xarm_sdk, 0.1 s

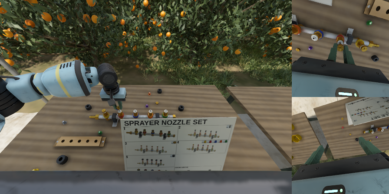R 348 -414 468, 0 0 -100, 0 100 0, 110. L 485 153 145, 0 0 -100, 1 100 0, 20. Base. Camera 152 0 570, 69 0 -72, 0 -100 0
right.set_servo_cartesian([347.8, -414.2, 468.3, -180.0, 0.2, 180.0])
right.set_gripper_position(850)
left.set_servo_cartesian([485.1, 153.3, 144.9, -179.9, 0.1, 179.6])
left.set_gripper_position(153)
base.move(0.0, 0.0, 0.0)

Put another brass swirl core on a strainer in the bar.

right.set_servo_cartesian([347.9, -414.1, 468.2, -179.9, 0.1, 180.0])
left.set_servo_cartesian([486.1, 153.3, 134.4, -179.9, 0.1, 179.5])
left.set_gripper_position(0)
base.move(-0.1, 0.2, 0.0)
